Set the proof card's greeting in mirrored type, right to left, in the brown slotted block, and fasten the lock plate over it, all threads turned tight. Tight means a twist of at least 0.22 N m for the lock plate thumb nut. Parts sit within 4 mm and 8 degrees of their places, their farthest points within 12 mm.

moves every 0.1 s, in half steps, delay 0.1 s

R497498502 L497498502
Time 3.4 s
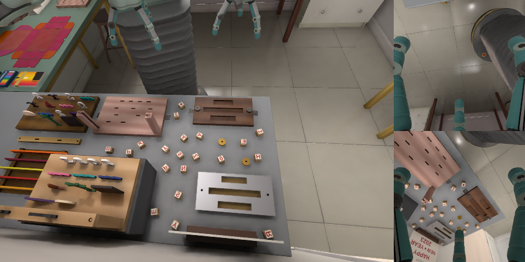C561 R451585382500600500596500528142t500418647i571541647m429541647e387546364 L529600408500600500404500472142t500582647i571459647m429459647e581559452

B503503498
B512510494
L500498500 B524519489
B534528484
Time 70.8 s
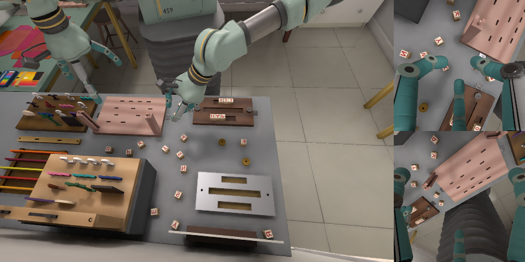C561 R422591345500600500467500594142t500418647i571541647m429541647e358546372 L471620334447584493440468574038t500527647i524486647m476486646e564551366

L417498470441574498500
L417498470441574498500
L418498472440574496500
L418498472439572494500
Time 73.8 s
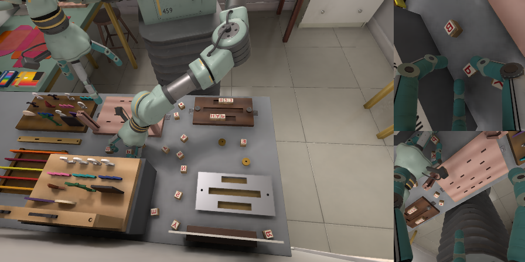C561 R422591345500600500467500594142t500418647i571541647m429541647e359545372 L425650316441579484516531594038t500527647i524486647m476486646e518582360

L504524502t500495500i496503500m503502501
L505516504t500494500
Li496503500m504502500
Lt500498499i498501499m502501499
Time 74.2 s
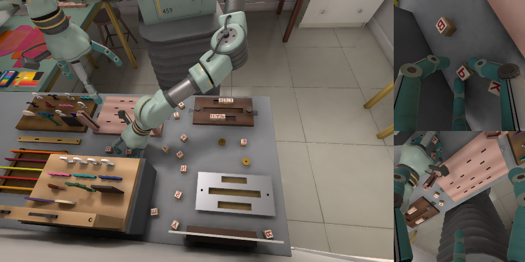C561 R422591345500600500467500594142t500418647i571541647m429541647e359545372 L425654316441579484516531594030t500522647i520488647m479488647e518585361

Lt500495498i494503498m506504498
hold
hold
L502492503
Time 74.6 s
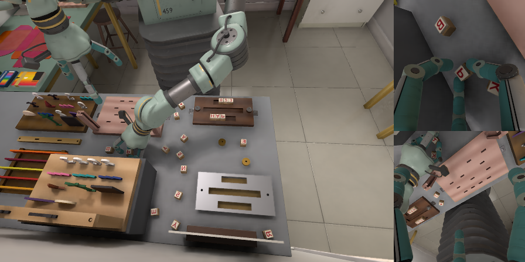C561 R422591345500600500467500594142t500418647i571541647m429541647e359545372 L425654316441579484516531594024t500520646i515491645m481488646e518585361

L502488503
L502476503
L502464503
L502456503
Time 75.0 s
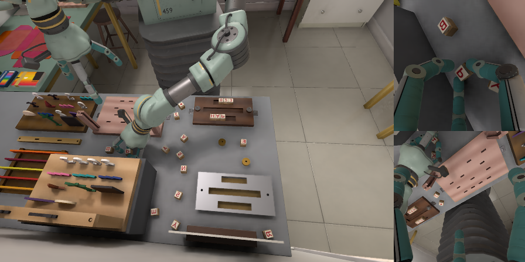C561 R422591345500600500467500594142t500418647i571541647m429541647e359545372 L425651316441579484516531594023t500520646i515491645m482488646e518583360

L502456503
L500470504
hold
Li501500500m503504498
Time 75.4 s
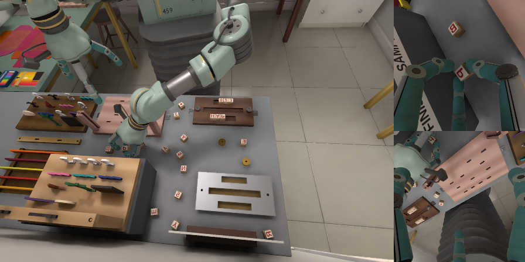C561 R422591345500600500467500594142t500418647i571541647m429541647e359545372 L425646316441579484516531594023t500520646i515491645m482488646e519579359

hold
hold
hold
L512486505505492501500i499500500
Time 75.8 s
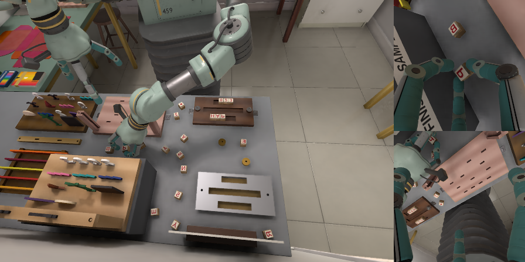C561 R422591345500600500467500594142t500418647i571541647m429541647e359545372 L425646316441579484516531594023t500520646i515491645m482488646e519579359

L521476504515482505500
L537468504533460508500
L547468505549442513500m503505499
L556468504559428514500e546476496
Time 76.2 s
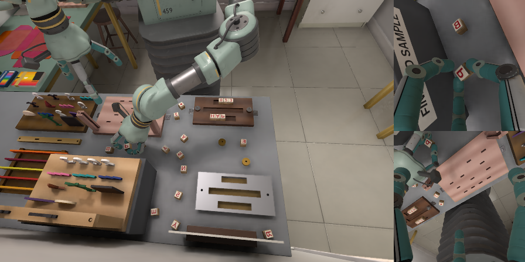C561 R422591345500600500467500594142t500418647i571541647m429541647e359545372 L429642317440579485499518598023t500520646i514491645m482488646e523577359

L560470507565422515500
L561468506566420514500
L561468506566418514500
L561468506566418514500t500498499i501500500m503504498
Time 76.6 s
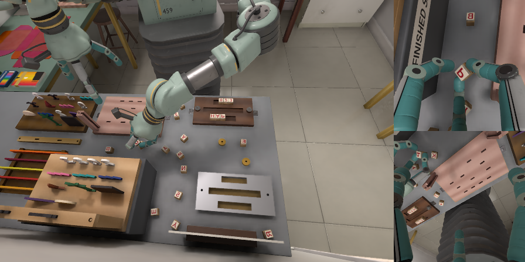C561 R422591345500600500467500594142t500418647i571541647m429541647e359545372 L441636317440579488446471579023t500520646i514491645m481489647e536570358

L561468506566418514500
L561470506567420511500m502503498
L561468506567420511500t500497499m503503498
L561468506569420510500t500496499i499500500m503504498
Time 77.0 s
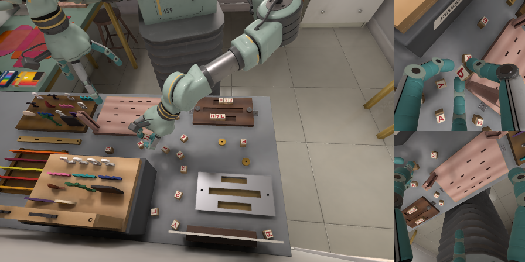C561 R422591345500600500467500594142t500418647i571541647m429541647e359546372 L451631317440579491423445531024t500521646i515491645m481489646e544567359

L561470506568418509500
L561472508568418509500e541476511
L562476510567420507500e543476514
L564478514567420507500e544476516
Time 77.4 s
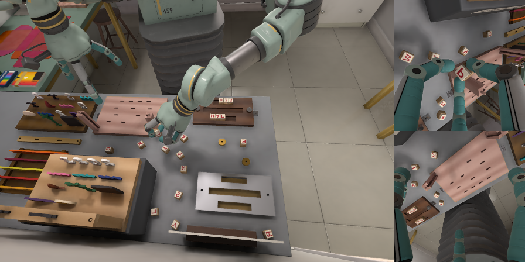C561 R422591345500600500467500594142t500418647i571541647m429541647e359546372 L462626318439579494427441464023t500520647i514491645m481489646e553563361

L565482515569420506500e545480517
L564486518569418506500t500497499i501500500m503503499e546482519
L563494521569418506500e543486519
L563498523568420504500m502503499
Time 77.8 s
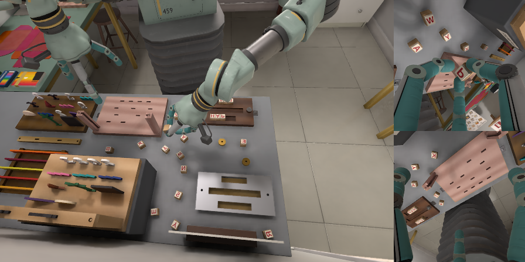C561 R422591345500600500467500594142t500418647i571541647m429541647e359546372 L476623321439579497469472409023t500520647i515491645m481489646e565557366

L562502526569420503500t500498499
L559506530568420502500
L559512533568420502500
L555516535568420502500t500497499m503504499
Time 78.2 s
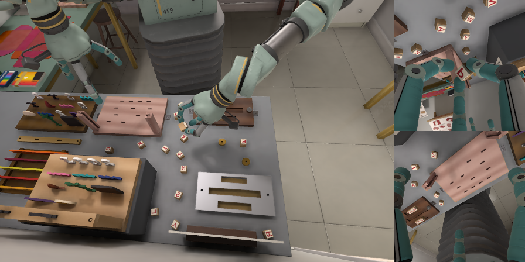C561 R422591345500600500467500594142t500418647i571541647m429541647e359546372 L486625325439579500514510401024t500520646i515491645m481489646e571555369

L555518535569420499500t500496499i499500500m504504498
L552522537569420499500
L552524537569420499500
L550526538568420497500t500497499
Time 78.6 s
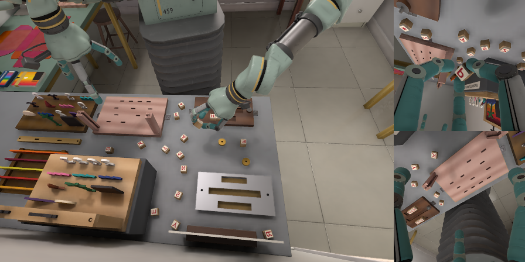C561 R422591345500600500467500594142t500418647i571541647m429541647e359546372 L497629332438578503562552441023t500520647i514491645m481489646e579552374

L550524538568420497500i501500500m502503499e515484514
L548524539570420496500t500498499i502499500m501503499e515486514
L549524536570420496500i502499501e524504516
L549526536569422494500t500499499i502499501m501502499e539528523
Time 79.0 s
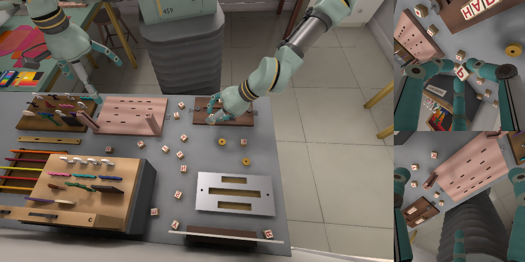C561 R422591345500600500467500594142t500418647i571541647m429541647e359546372 L506634338438578506578562506025t500520647i516491645m480489646e584549378

L549526536569422494500t500497499i500501500m503503499e547540528
L550526538569420492500i498501499m505503498e542532528
L549526536569422492500t500496499e526512520
L543526533563428493500m505504498e514502512
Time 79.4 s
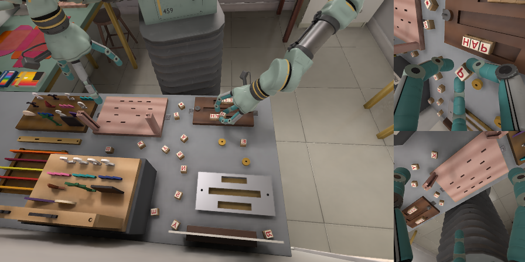C561 R422591345500600500467500594142t500418647i571541647m429541647e359546372 L515640345438578509561541568023t500520647i515491645m481488646e591554383

L534524526554436494500m503504499e506498506
L523520519541454494500t500497499e500502500
L513514511527470495500i501500500m502504499e499504498
L506506506512486497500t500498499i501499501e498506497
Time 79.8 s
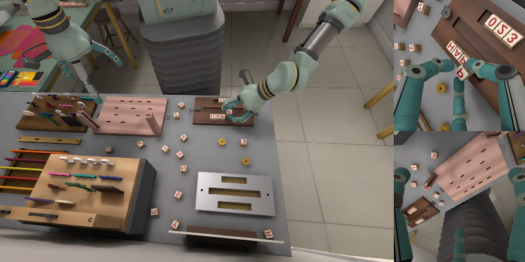C561 R422591345500600500467500594142t500418647i571541647m429541647e359546372 L520644348437577511536515592023t500520647i515491645m481488646e593554384

Li502499501m502503499e498504497
Lt500499499m501502499
L499498503500500500500
hold
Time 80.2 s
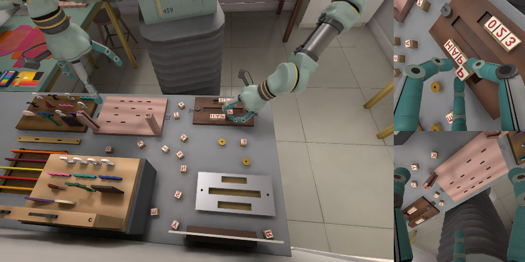C561 R422591345500600500467500594142t500418647i571541647m429541647e359546372 L521644349438577511533513593025t500520647i516491645m481488646e593554384

Lt500496499i498501499m504504498
L498502501498504504500m505504498
L497508499494506506500
L497514499496506505500
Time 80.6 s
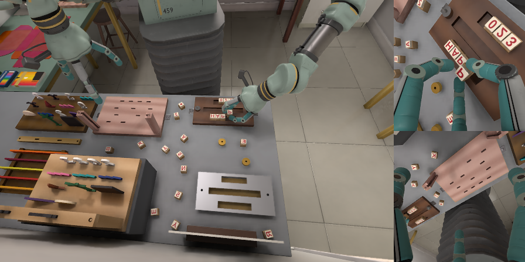C561 R422591345500600500467500594142t500418647i571541647m429541647e359546372 L520645349437577512534514593023t500520647i515491645m481488646e593554384

L498514501
L499518503t500497499m503504499
L499520503i501500500m502504499
L499516503t500498499
